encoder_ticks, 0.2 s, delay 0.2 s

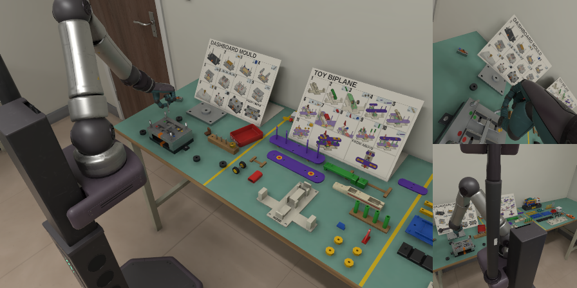R joints -53 37 -15 113 100 -26 -63, 484 229 151, 8 -16 -98, 99 -5 9, 0, tips 18 36 106, 20 52 108, 6 45 66, -10 42 59, -21 41 53. Torso joints 751. Base. Camera -232 -829 941, 52 58 -63, 69 -72 -8
1444,2472,1876,3334,3181,1754,1329,0,18,36,106,20,52,108,6,45,66,-10,42,59,-21,41,53,751,0,0,2048

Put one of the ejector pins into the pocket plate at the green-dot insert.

1431,2496,1877,3338,3171,1742,1360,0,18,39,105,20,49,107,6,44,66,-10,42,59,-21,40,54,751,0,0,2048
